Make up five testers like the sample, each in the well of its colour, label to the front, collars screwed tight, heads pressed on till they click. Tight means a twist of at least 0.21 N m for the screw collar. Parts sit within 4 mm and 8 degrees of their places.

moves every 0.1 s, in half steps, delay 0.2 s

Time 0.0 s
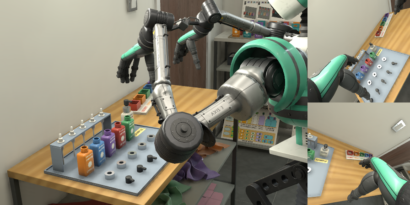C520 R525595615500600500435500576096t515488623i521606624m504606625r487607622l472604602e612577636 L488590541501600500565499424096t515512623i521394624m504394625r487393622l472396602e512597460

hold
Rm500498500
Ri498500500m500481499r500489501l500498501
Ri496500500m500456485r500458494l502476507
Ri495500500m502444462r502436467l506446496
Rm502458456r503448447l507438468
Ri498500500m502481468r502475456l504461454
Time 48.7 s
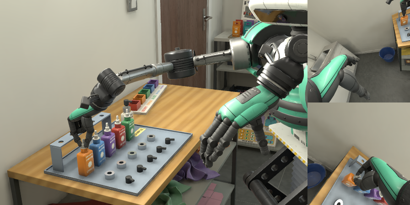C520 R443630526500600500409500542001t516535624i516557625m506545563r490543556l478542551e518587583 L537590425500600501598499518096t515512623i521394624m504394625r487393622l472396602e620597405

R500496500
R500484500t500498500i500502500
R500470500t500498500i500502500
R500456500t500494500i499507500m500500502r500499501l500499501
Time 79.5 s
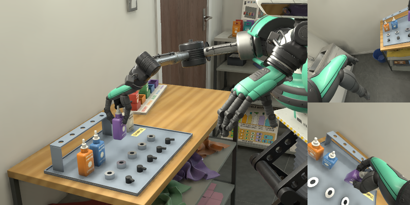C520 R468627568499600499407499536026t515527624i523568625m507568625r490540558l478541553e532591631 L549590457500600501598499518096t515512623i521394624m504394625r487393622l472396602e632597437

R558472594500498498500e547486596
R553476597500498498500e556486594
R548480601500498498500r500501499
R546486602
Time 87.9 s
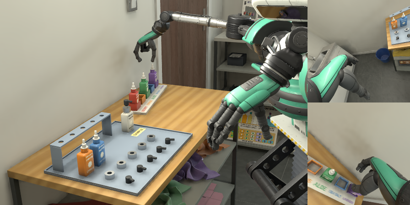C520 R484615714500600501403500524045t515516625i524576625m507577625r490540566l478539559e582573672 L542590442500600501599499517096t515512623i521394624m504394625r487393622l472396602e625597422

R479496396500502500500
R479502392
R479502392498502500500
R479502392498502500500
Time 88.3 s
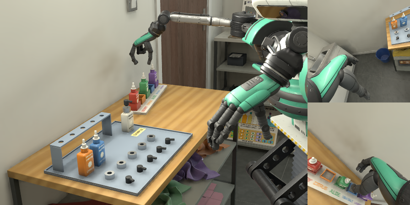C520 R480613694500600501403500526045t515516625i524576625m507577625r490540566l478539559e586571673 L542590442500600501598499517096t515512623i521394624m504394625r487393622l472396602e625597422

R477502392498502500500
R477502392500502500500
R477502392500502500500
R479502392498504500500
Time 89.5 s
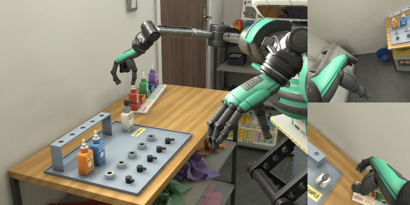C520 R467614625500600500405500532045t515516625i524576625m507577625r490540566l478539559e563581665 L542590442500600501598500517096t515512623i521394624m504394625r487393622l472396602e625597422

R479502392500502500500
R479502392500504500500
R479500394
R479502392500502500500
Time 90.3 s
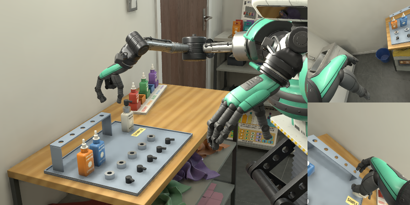C520 R458616579501600501407500536045t515516625i524576625m507577625r490540566l478539559e534587638 L542590442500600501599499517096t515512623i521394624m504394625r487393622l472396602e625597422

R479502392500502500500
R481504397500502500500
R481514403500502502500
R484518420e490494425
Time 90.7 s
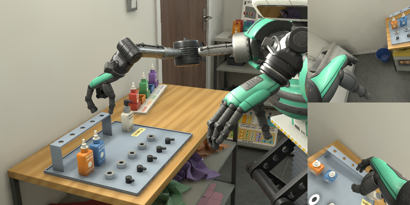C520 R454616556501600501407501537045t515516625i524576625m507577625r490540566l478539559e526586618 L542590442500600501598499517096t515512623i521394624m504394625r487393622l472396602e625597422

R490520443e496496446
R493516470
R496508489
hold
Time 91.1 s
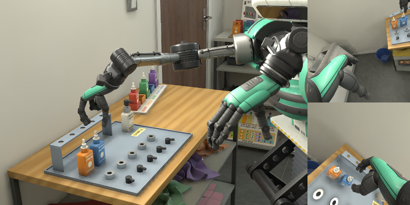C520 R451620541501600501408500538045t515516625i524576625m507577625r490540566l478539559e524585601 L542590442500600501598499517096t515512623i521394624m504394625r487393622l472396602e625597422

hold
hold
R502514500
R504530503500498500500
R504542503500494500500
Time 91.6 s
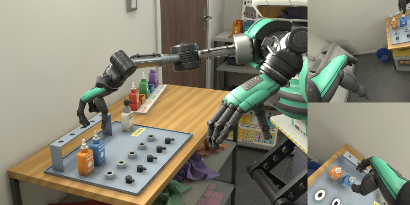C520 R450621540500600500408500538045t515516625i524576625m507577625r490540566l478539559e524586600 L542590442500600501599499517096t515512623i521394624m504394625r487393622l472396602e625597422

R502546502500492500500
R500552502500492500500
R500550500498494500500
R500544500498496500500
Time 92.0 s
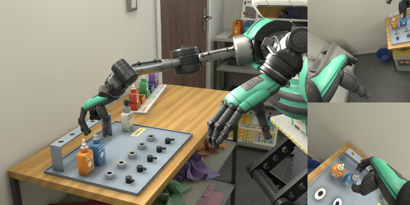C520 R451629541500600501406500535045t515516625i524576625m507577625r490540566l478539559e524590601 L542590442500600501599499517096t515512623i521394624m504394625r487393622l472396602e625597422

R500534500500496500500
R500520500
hold
R502500500
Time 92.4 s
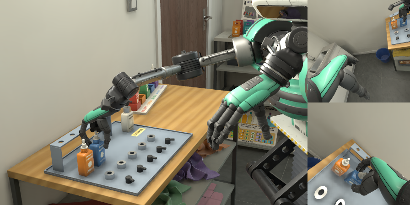C520 R451638541500600500405500531045t515516625i524576625m507577625r490540566l478539559e525594602 L542590442500600501598499517096t515512623i521394624m504394625r487393622l472396602e625597422

hold
R500496500
R500482500
R500462500e495478505
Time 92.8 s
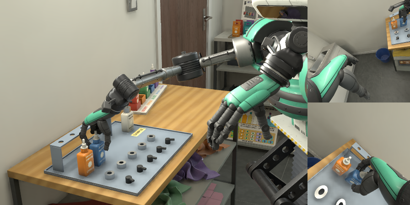C520 R451639541500600500405500531045t515516625i524576625m507577625r490540566l478539559e525595602 L542590442500600501599499517096t515512623i521394624m504394625r487393622l472396602e625597422

R500438500
R500422500
R500430500
R500450500
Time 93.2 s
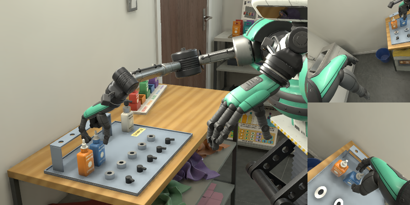C520 R451632541500600500405500531045t515516625i524576625m507577625r490540566l478539559e524591603 L542590442500600501599499517096t515512623i521394624m504394625r487393622l472396602e625597422

R500474500
hold
hold
hold
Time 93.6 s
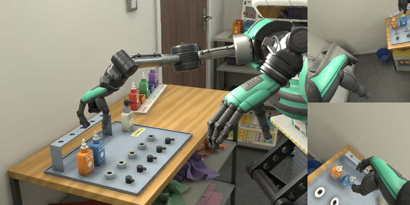C520 R451621541500600500405500531045t515516625i524576625m507577625r490540566l478539559e524587602 L542590442500600501598499517096t515512623i521394624m504394625r487393622l472396602e625597422

R500514502
R499530504500502500500
R499544504
R500548502500504502500
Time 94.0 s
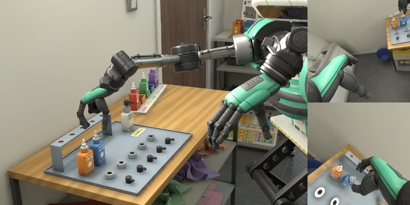C520 R451623541500600500405500531045t515516625i524576625m507577625r490540566l478539559e524587602 L542590442500600501599499517096t515512623i521394624m504394625r487393622l472396602e625597422

R500552500
R500550500500504500500e504514499
R502544500
R500534500
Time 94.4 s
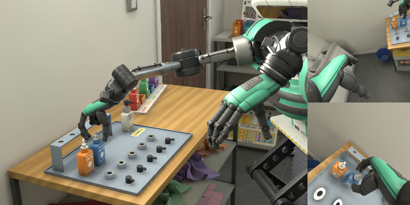C520 R450633541500600500406500533045t515516625i524576625m507577625r490540566l478539559e525592602 L542590442500600501599499517096t515512623i521394624m504394625r487393622l472396602e625597422

R500520500
R500506500
hold
hold
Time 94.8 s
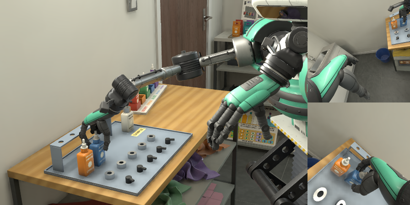C520 R450639541500600500406500534045t515516625i524576625m507577625r490540566l478539559e525594602 L542590442500600501599499517096t515512623i521394624m504394625r487393622l472396602e625597422

Rt500506500i500495500m500495500
R500498500
Ri500495500m500495500
Rt500505500i500495500m500495500
Rt500504500i500495500m500495500
Rt500505500i500495500m500495500
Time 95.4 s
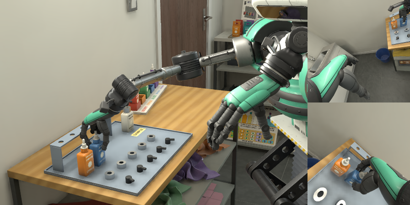C520 R450639541500600500406500534035t515522625i524572625m507572625r490540566l478539559e525594602 L542590442500600501599499517096t515512623i521394624m504394625r487393622l472396602e625597422

Rt500500499i500499500m500495500
R502500500t500507498i500497499m499497499
Rt502520495i499491498m499492497r500500497l501501498
Rt503532489i498486495m499488494
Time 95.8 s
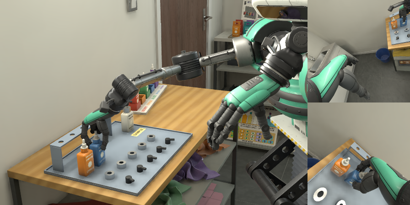C520 R450639541500600500406500534029t515523625i524568626m507567626r490540566l478539559e525594602 L542590442500600501599499517096t515512623i521394624m504394625r487393622l472396602e625597422

Rt503533488i498484495m499485493l501501497
Rt503533488i498483495m499484493r500500497
Rt503532488i498483495l500500498
R500496502r500500497l500500498
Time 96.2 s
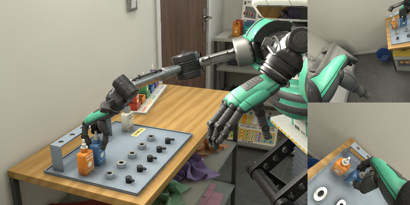C520 R451639541500600500406500534026t515526624i524567625m506567625r490540564l479540557e525594602 L542590442500600501599499517096t515512623i521394624m504394625r487393622l472396602e625597422

R501482504r500500497l500500498
R502464511
R508446534r499500497l500501498
R513436559
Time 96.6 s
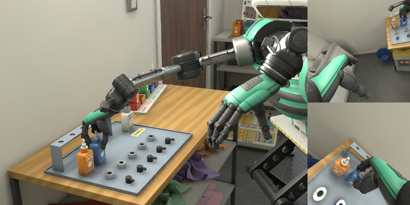C520 R451638542500600500406500534026t515526624i524567625m506567625r491540560l479540554e525594602 L542590442500600501599499517096t515512623i521394624m504394625r487393622l472396602e625597422

R516432578
R516432586500498500500r500501499l500501498e513476582
R518438591e519476585
R521444595e523480582
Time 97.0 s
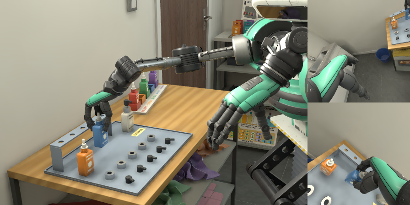C520 R453626552500600500406500534026t515526624i524567625m506567625r490540558l478541552e526590614 L542590442500600501599499517096t515512623i521394624m504394625r487393622l472396602e625597422

R522452600500498498500r500501499e532486581
R522456602e538484580
R521460604
R521462604500498498500
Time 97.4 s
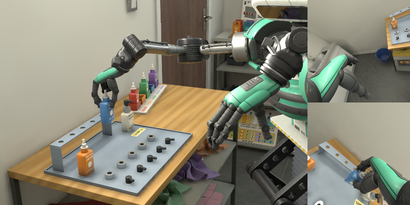C520 R457614572499600500406499533026t515526624i524567625m506567625r490541557l478542551e531586631 L542590442500600501598499517096t515512623i521394624m504394625r487393622l472396602e625597422

R521468604
R521478604500498500500r500501499
R523488606500498500500
R523494608
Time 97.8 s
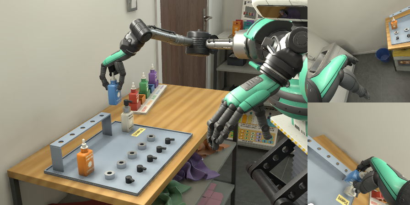C520 R461606594500600500405500532026t515526624i524567625m506567625r490542556l478542551e540584647 L542590442500600501599499517096t515512623i521394624m504394625r487393622l472396602e625597422

R523498608500498498500
R523500608
R525500608500498500500
R525498608500498500500
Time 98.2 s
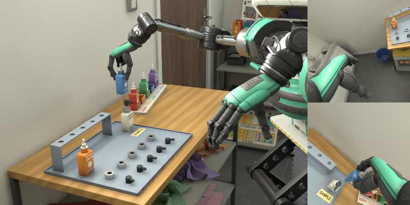C520 R466605617500600500405500530026t515526624i524567625m506567625r490543556l478542551e554582660 L542590442500600501599499517096t515512623i521394624m504394625r487393622l472396602e625597422

R523498608500498500500
R523500608
R522498610500498500500
R523498608
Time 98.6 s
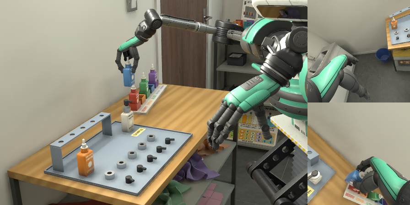C520 R471605640500600500404500529026t515526624i524567625m506567625r490543556l478542551e570577669 L542590442500600501599499517096t515512623i521394624m504394625r487393622l472396602e625597422

R523498608
R525500608500498500500
R523498608e531492506
R523500608e522500504
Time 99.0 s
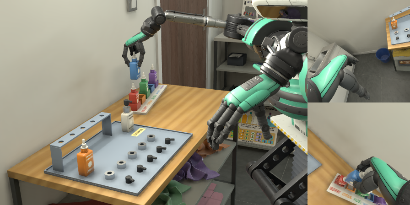C520 R475605663500600500404500528026t515526624i524567625m506567625r490543556l478542551e581573672 L542590442500600501599499517096t515512623i521394624m504394625r487393622l472396602e625597422

R523498608502498500500
R523498608
R525500608
R523506604
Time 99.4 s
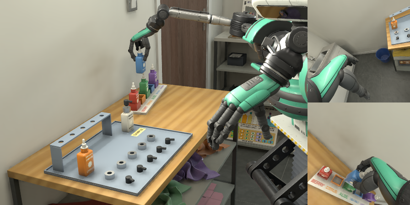C520 R480605686500600500403500526026t515526624i524567625m506567625r490543556l478542551e586571673 L542590442500600501599499517096t515512623i521394624m504394625r487393622l472396602e625597422

R520528591
R515552572500498500500
R509576540
R503588515
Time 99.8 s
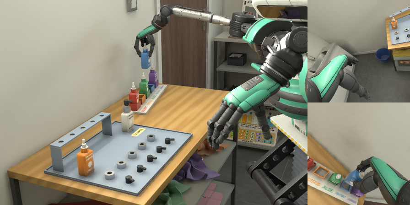C520 R484608708500600500403500526026t515526624i524567625m506567625r490543556l478542551e585572673 L542590442500600501599500517096t515512623i521394624m504394625r487393622l472396602e625597422

R502574502502500500500
R502550500
R502524498
R500508498
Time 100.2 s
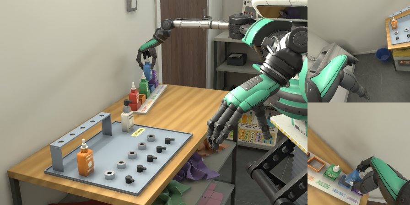C520 R485625714500600500403500524026t515526624i524567625m506567625r490543556l478542551e584573673 L542590442500600501599499517096t515512623i521394624m504394625r487393622l472396602e625597422

hold
hold
hold
R502510498500496500500
R502524498500492500500
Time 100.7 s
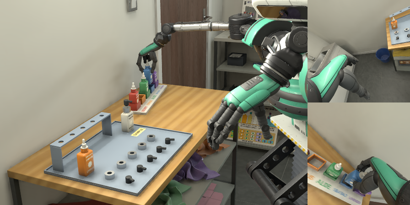C520 R485628714500600500403500524026t515526624i524567625m506567625r490543556l478542550e585573673 L542590442500600501599499517096t515512623i521394624m504394625r487393622l472396602e625597422

R502534498
R500534500
R500532500
R500528500
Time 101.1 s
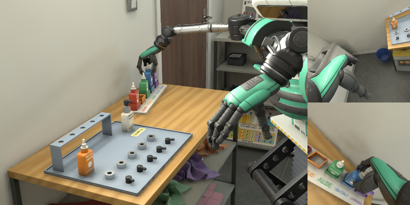C520 R486633714500600500402500521026t515526624i524567625m506567625r490543556l478542551e584574673 L542590442500600501599499517096t515512623i521394624m504394625r487393622l472396602e625597422

R500516500
hold
hold
R500502498
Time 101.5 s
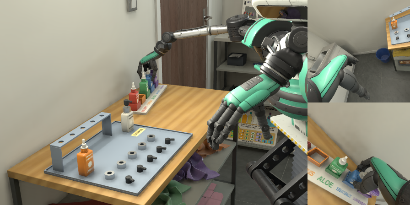C520 R486638714500600500402500521026t514526624i523567625m506567625r490543556l478542550e583575673 L542590442500600501599499517096t515512623i521394624m504394625r487393622l472396602e625597422

Rt503532488i498482494m500485494
Rt502524492i498487496m500488496
Rt500508498i499495499m500496499
R500500500t500499500i500501500m499500500
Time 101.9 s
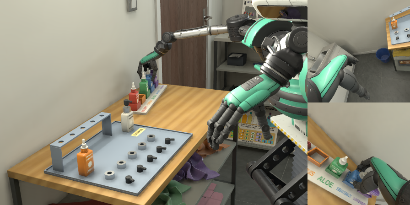C520 R486638714500600500402500521026t514526624i523567625m506567625r490543556l478542551e583575673 L542590442500600501599499517096t515512623i521394624m504394625r487393622l472396602e625597422

Rt500499500m500501500
R500496498t501499500i500502500m500502500
R500480498t501499500i500502500m500502500
R500460498t501495500i500506500m500506500r500499502l500499501
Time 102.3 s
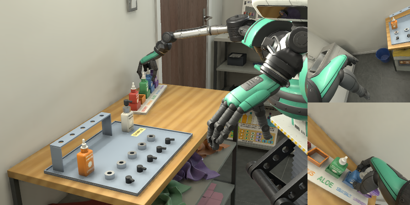C520 R485638714500600500402500521029t514523624i523568625m505568625r490543556l478542551e583575672 L542590442500600501598499517096t515512623i521394624m504394625r487393622l472396602e625597422

R498438489t500492500i500508500m500508500r500497503l501497503
R495426475t500494500i500506500m501506500r500499505l500499504
R488436447500502500500t500497500r500499504l500499503
R480458419r500500506l500500506
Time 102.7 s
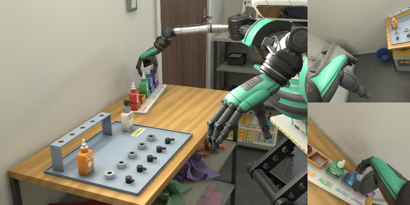C520 R485631712500600500402500521039t515519624i523574626m505574626r490541557l478540552e585573673 L542590442500600501598499517096t515512623i521394624m504394625r487393622l472396602e625597422

R478478400500502500500
R475490394500504500500r500500504
R475494392498504500500
R475496392t500501500
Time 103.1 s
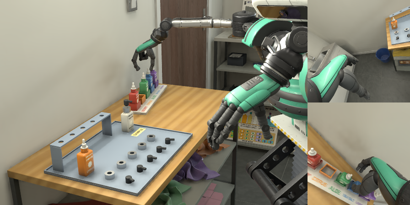C520 R482621697500600500403499522045t515516624i523577626m506576626r490540564l478539558e588571673 L542590442500600501598499517096t515512623i521394624m504394625r487393622l472396602e625597422

R475494394498502500500r500500501
R475496392500504500500
R475496392500504500500
R475496392500504500500
